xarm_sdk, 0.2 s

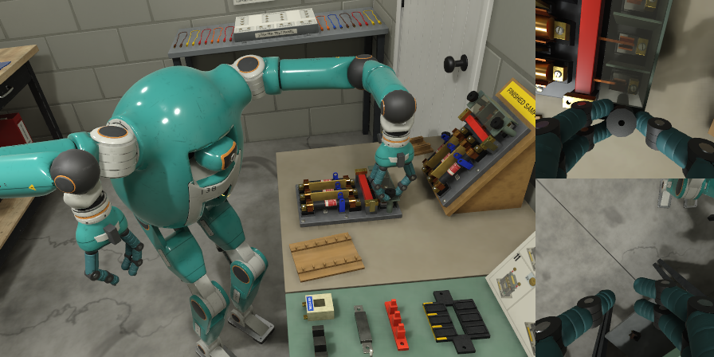R 331 -406 173, 0 0 -100, -5 100 0, 17, tips 0 -17 145, 12 16 146, -12 16 147. L 568 195 76, 0 -1 -100, 63 77 0, 17, tips 0 17 145, 12 -18 146, -12 -17 146. Base. Camera 965 -596 772, -59 56 -59, 74 66 -11
right.set_servo_cartesian([330.8, -405.8, 172.5, 180.0, -0.1, -177.2])
right.set_gripper_position(112)
right.move_thumb(0.0, -17.5, 145.3)
right.move_index(11.5, 16.4, 145.9)
right.move_middle(-11.5, 16.1, 147.1)
left.set_servo_cartesian([568.1, 195.3, 76.1, -179.8, 0.3, 140.7])
left.set_gripper_position(116)
left.move_thumb(0.0, 16.6, 144.8)
left.move_index(11.5, -18.3, 145.9)
left.move_middle(-11.5, -17.2, 146.4)
base.move(0.0, 0.0, 0.0)

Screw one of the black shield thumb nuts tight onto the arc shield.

right.set_servo_cartesian([330.3, -405.1, 172.4, 180.0, -0.1, -177.2])
right.set_gripper_position(110)
right.move_thumb(0.0, -16.9, 145.2)
right.move_index(11.5, 15.7, 145.9)
right.move_middle(-11.5, 15.6, 146.8)
left.set_servo_cartesian([568.8, 196.6, 75.2, -179.9, 0.0, 110.4])
left.set_gripper_position(16)
left.move_thumb(0.0, 5.4, 140.0)
left.move_index(11.5, -6.3, 141.7)
left.move_middle(-11.5, -6.7, 142.5)
base.move(0.1, 0.1, 0.0)
